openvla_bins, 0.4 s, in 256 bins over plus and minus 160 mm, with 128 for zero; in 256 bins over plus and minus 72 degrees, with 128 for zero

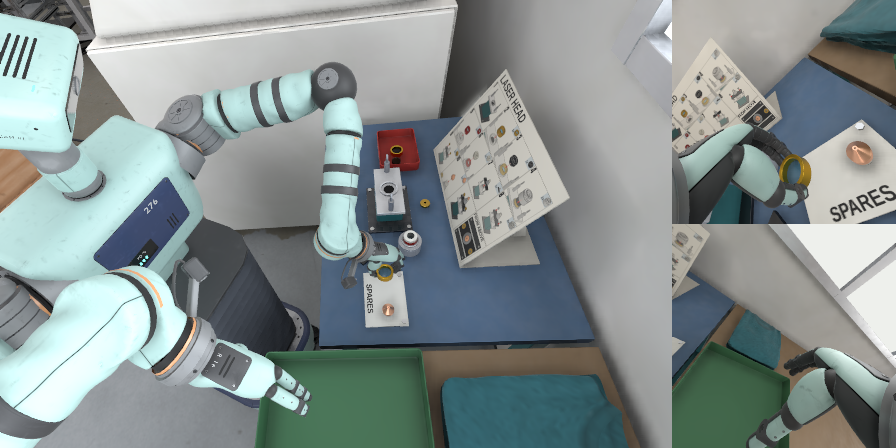R -83 197 426, 11 57 82, 91 28 -31, 81, tips 13 -10 103, 18 89 104, 3 90 105. L 116 109 803, 11 57 82, -96 26 -5, 35, tips 13 -14 104, 18 -61 105, 4 -60 106. Base. Camera 801, -11 -57 -82

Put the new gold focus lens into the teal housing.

128 127 128 128 128 128 255 128 128 128 128 128 128 128 128 128 129 54 120 128 128 127 61 128 125 127 127 130 128 128 129 127 128 128 128
